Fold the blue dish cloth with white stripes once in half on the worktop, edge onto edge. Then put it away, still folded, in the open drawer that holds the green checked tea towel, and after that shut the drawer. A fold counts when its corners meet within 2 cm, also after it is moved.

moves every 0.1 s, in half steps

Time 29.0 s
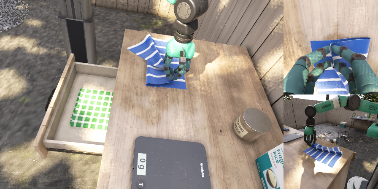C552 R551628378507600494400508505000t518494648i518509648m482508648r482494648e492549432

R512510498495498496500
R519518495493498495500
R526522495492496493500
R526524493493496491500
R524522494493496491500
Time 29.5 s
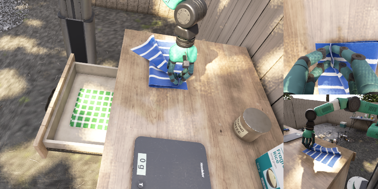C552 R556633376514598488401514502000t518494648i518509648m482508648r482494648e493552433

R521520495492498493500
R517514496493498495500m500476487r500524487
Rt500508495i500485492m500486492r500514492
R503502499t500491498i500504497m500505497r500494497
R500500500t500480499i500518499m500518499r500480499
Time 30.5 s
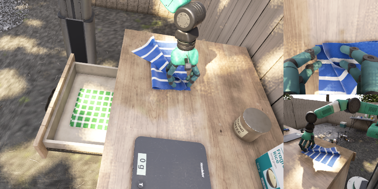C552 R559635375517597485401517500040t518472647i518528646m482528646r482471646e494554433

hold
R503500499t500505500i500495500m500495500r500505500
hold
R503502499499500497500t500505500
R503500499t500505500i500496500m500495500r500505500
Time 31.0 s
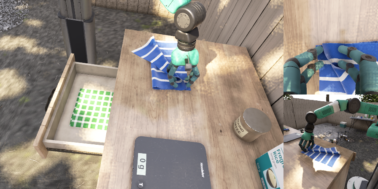C552 R560636375518597485402518500031t518477647i518523646m482523646r482476646e494554433

R503500499t500505500i500496500m500495500
Rt500505500i500496500r500504500
Rt500505500i500496500m500495500r500505500
Rt500505500i500496500m500495500
Rt500505500i500496500m500495500r500505500
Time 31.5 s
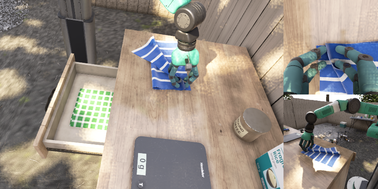C552 R560636375518597484402518500016t518485647i518517646m482516647r482482646e494554433

R502500501t500505500i500496500m500495500r500505500
Rt500505500i500496500m500495500
R500500500t500505500i500496500m500495500r500505500
Rt500505500i500496500m500495500r500505500
Rt500505500i500495500m500495500r500505500
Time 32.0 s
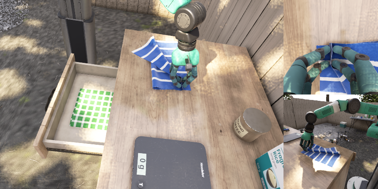C552 R560636375518597485402518500003t518493647i518512646m482509647r482489647e494555433

Rt500505500i500495500m500495500r500505500
R500498500t500505500i500495500m500495500r500505500
R500494500t500505500i500494500m500494500r500505500
R497488501t500505499i500493499m500493499r500506499
R496482500t500504499i500492499r500508499
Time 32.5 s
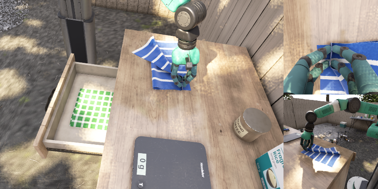C552 R560634375518597485402518500000t518495649i518510648m482506649r482491648e494553433

R496476500t500505498i500495498m500495498r500507498
R502476501t500510495i500488494m500487494r500512494
R506478502t500516492i500480490m500479489r500519490
R508482501t500519490i500475487m500474486r500524487
R506484500r500524487
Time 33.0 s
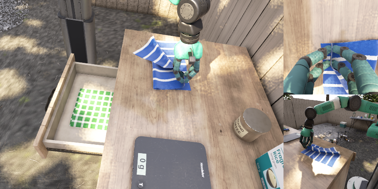C552 R561628375518597484402518500000t519496648i518510648m482506648r482492648e494550434

hold
R502498501
hold
hold
hold
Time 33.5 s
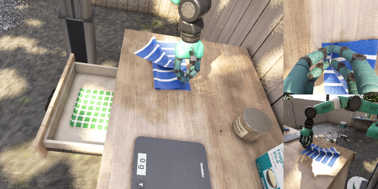C552 R561628375518597484402518500000t519496648i518510648m482506648r482492648e494551434

R502506501498500499500
R506510502496498499500
R508516501497498497500
R510520502497498497500
R510524502497498497500
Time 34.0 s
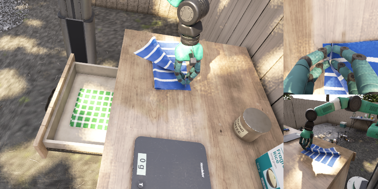C552 R563631376520596482402520498000t519496648i518510648m482506648r482492648e494551434

R510522502497496497500
R506518500
R504514500t499517491m500475487
R504508501498500499500t499508494i500484492m500486491r500513492
Rt499490498i500503497m500506497r500494497
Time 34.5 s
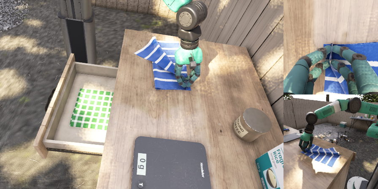C552 R564635376522596481402521496000t519495647i518509648m482506648r482492647e495553435

Rt499478499i500516498m500520498r500481499
Rt500476499i500520499m500523499r500479500
Rt500484500i500517501
Rt500494500i500508501m500508500r500493500
Ri500502500
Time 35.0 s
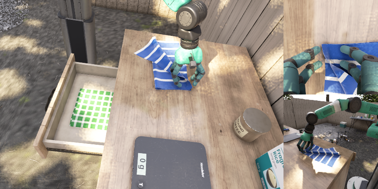C552 R564635376522596481402522496041t518471646i518528647m482528646r482472646e495553435

Rt500501500
Rt500501500
hold
hold
R501486498t500487500i500513500m500512500r500488500
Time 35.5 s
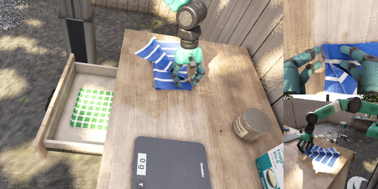C552 R564635376522596481402521496040t518472646i518528646m482529646r482472646e495553435

R502470501t500475500i500525500m500524500r500476500
R501458503t500466500i500534500m500534500r500466500
R498462506502498501500t500476500i500528500m500528500r500472500
R496470509501486503500t500486499
R492480514502474507500
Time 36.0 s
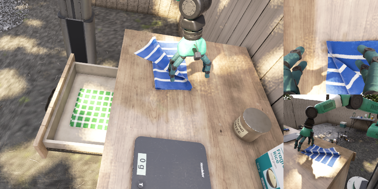C552 R564626378522596483403520490113t518436647i518565647m482565647r482435647e494547436

R490490520501468509500t500497500
R489496522501466509500
R488500525503462510500
R488500525503462510500
R488498525501462509500
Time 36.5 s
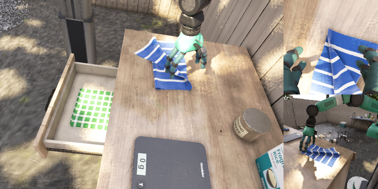C552 R561625384518598490410513458117t518434647i518566647m482566647r482434647e494543436

R488498525500464511500
R485500526502464512500
R488500525503464510500
R488500525503464510500
R488498525501462509500
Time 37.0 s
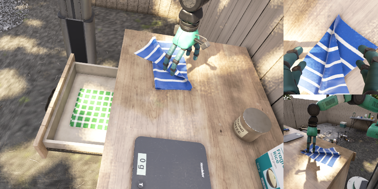C552 R558625390512599496426506433117t518434647i518566647m482566647r482434647e494540438

R488500525501462509500
R488500525502464512500
R488500525502464512500
R489502523501464509500
R490508520501466509500
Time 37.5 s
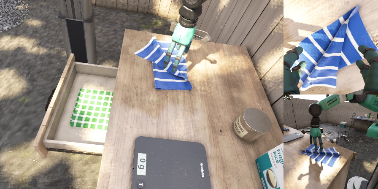C552 R554625397503600500455501411117t518434647i518566647m482566647r482434647e495537441

R492514516502470507500
R495522513502482505500
R496526509
R498534506
R499538502
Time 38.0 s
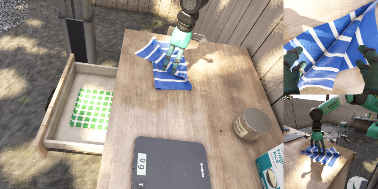C552 R553632400500600501465501406117t518434647i518566647m482566647r482434647e496540441

R500538500
R500530500
R500516500
hold
hold
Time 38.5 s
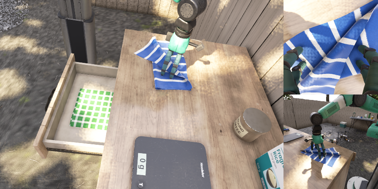C552 R553637400500600501465501406117t518434647i518566647m482566647r482434647e497543441

hold
R500500500
R500504500
R500506500
R500506500
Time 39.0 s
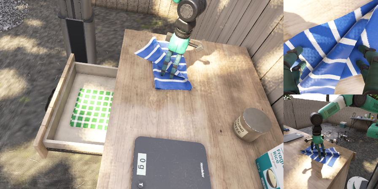C552 R553638400500600501465500406117t518434647i518566647m482566647r482434647e497543441

R494504498
R486504497500502500500
R476506495500504500500
R464504494500506500500i500499500
R452504492502508501500t500501500
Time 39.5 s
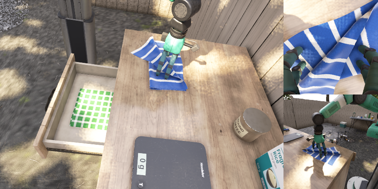C552 R547638399500600500462500408117t518433647i518566647m482566647r482434647e495539440

R440504489502510501500
R432504486502510501500m500499500
R430504487502510501500
R433506489500510500500
R443504491500510500500
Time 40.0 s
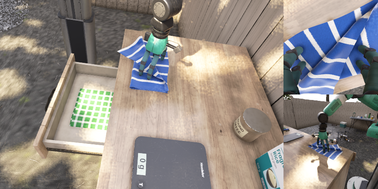C552 R531638396500600499454500411116t518434647i518566647m482566646r482433647e488529437

R455504493502508501500
R468506494502506501500r500501500
R480506496
Rt500501500
hold
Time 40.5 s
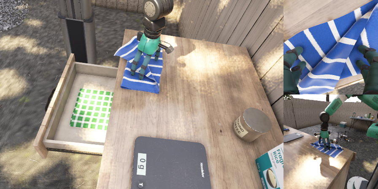C552 R525638395500600500451500413116t518434646i518566647m482566646r482434646e484526435

hold
R498492499503502497500m500501500r500501500
R494480500506506491500t500507500i500494500m500494500r500507500
R487468501507508488500t500512500i500488500m500488500r500512500
R481462505508510484500t500511500i500488500m500488500r500512500
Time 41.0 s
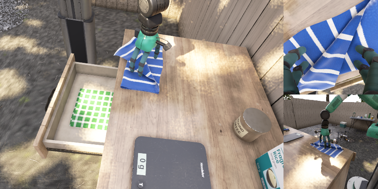C552 R523633395506600503448506415099t518443647i518558647m482558646r482442647e481522435

R475466509513512477500t500507500i500488500m500488500r500512500
R467476513517516474500t500504500i500488500m500488500r500512500
R462482515517518472500t500504500i500488500m500488500r500512500
R459486516515518472500t500506500i500488500m500488500r500512500
R459488518515518472500t500508500i500488500m500488500r500512500
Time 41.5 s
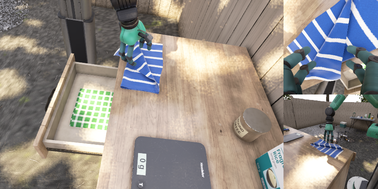C552 R516628399528595513441528425076t518450647i518542647m482542646r482458646e468512432

R459488518516518470500t500509500i500488500m500488500r500512500
R460490519516518470500t500509500i500495500m500495500r500505500
R460494519515518472500t500511500i500495500m500495500r500505500
R460498519515518472500t500508500i500499500m500499500r500501500
R461498517515518472500t500504499i500490498m500490498r500510498
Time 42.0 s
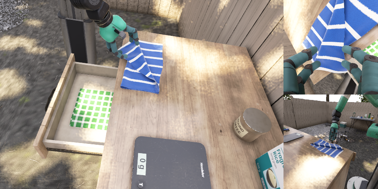C552 R504625404557580519441556443049t518466647i518531647m482532646r482469647e455509427

R461500517517518472500t500504500i500498500m500498500r500501500
R463504518516516470500t500504499i500494499m500495499r500506499
R463508518516516470500t500510499i500489498m500489498r500511498
R463508518515518472500t500502501i500503501m500502501r500498501
R462510520515518472500t500499501i500506501
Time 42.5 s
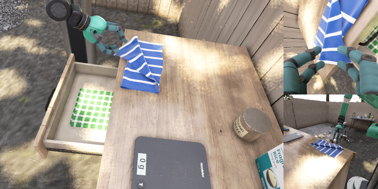C552 R496626408577561518449576459032t518473646i518522645m482522645r482478645e442515418

R465514518515518472500
R467518517515518472500
R470520516515518472500
R471524514515516472500
R473532515515516472500
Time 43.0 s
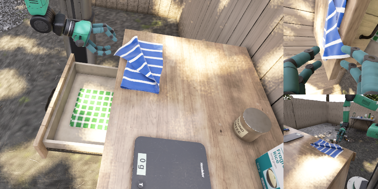C552 R487630413593535511468593480044t518470647i518530646m482529647r482471647e430531407

R477540515515518472500
R479546515516518470500
R482550512516518470500
R485550511515516472500
R490542509513514479500
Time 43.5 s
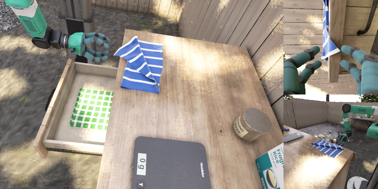C552 R482642416600509499491600497044t518470647i518530646m482529647r482471647e420560400

R493532508508510484500
R496518505506506491500
hold
hold
hold
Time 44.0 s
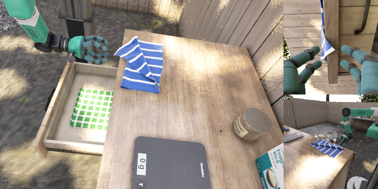C552 R482645416600504495497600501044t518470647i518530646m482529647r482471647e418570399

R509500499
R518500498
R529500496498500499500
R538500496
R542500497
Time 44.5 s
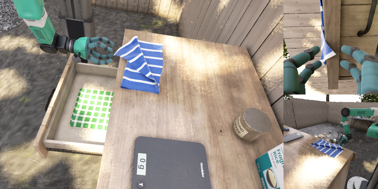C552 R488645416600503495497600500044t518470647i518530646m482529647r482471647e425570399

R540500496
R533500498
R522498498t500505500i500495500m500495500r500506500
R512496498
R504494500t500505500m500495500r500506500
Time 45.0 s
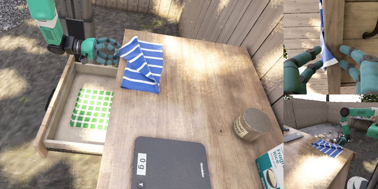C552 R495644415600503495497600500036t518474647i518526646m482525647r482475647e435569400

R500494500t500505500i500495500m500494500r500506500
R500494500t500505500i500495500m500495500r500506500
R500494500t500505500m500494500r500506500
R500494500t500505500i500495500m500494500r500506500
R500494500t500505500i500495500m500494500r500506500
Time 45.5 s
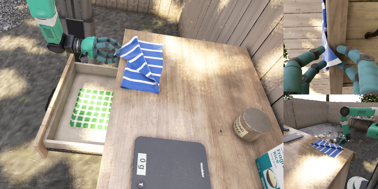C552 R495643415600503495497600500024t518481647i518521646m482518647r482483647e435567400

R500494500t500505500m500494500r500506500
Rt500505500i500495500m500494500r500506500
Rt500505500i500495500m500494500r500506500
Rt500505500i500495500m500494500r500506500
Rt500505500i500495500m500494500r500506500
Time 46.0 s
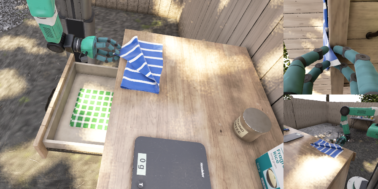C552 R495642415600503495497600500007t518490647i518513646m482509647r482492647e435567400

Rt500505500i500495500m500494499r500506499
Rt500505500i500495500m500494499r500507499
Rt500505500i500495500m500493499r500508499
Rt500505500i500495500m500495499r500504499
R500500500t500506499i500493499m500497498
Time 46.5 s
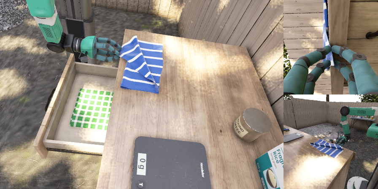C552 R495642415600503495497600500000t518494648i518510648m482508649r482493649e435567400

Rt500504499i500492499
Rt500505497i500493497m500492496r500509496
Rt500511495i500486493m500484493r500516493
R502500501499500502500t500516492i500479489m500477489r500523488
R505492498496498509500t500517491i500477487m500474487r500525486
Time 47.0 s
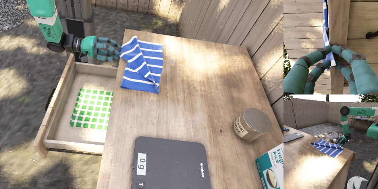C552 R495642415600504495496600500000t518495648i518509648m482509648r482493648e435566400

R509482495493494517500t500517491
R514470492490490526500
R521464491489490532500i500476488
R525460491489488534500
R524464492488488536500
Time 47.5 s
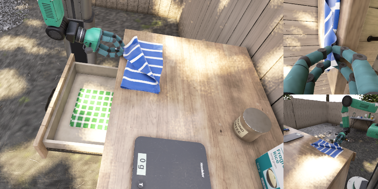C552 R499635413595530502470595490000t518497647i518510647m482509648r482494648e439544404

R517464494486488535500
R520466497487490533500
R525468501489488534500
R526470504493486534500
R528472507495484535500
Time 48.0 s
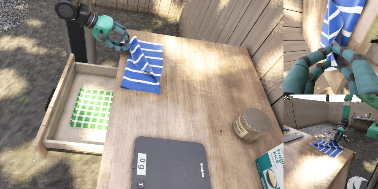C552 R504628413583556507447582477000t518497647i518510647m482509648r482494648e449518418

R532474511495482535500
R535476516495482535500
R536480518496482533500
R536484518496482533500
R536486518496484533500
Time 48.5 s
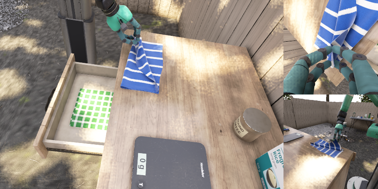C552 R513622418558580516429559462000t518497647i518509647m482509648r482494648e459504434

R536490518495484535500
R534494518491486533500
R530500516487488533500
R530502516483490532500
R528504515481492531500
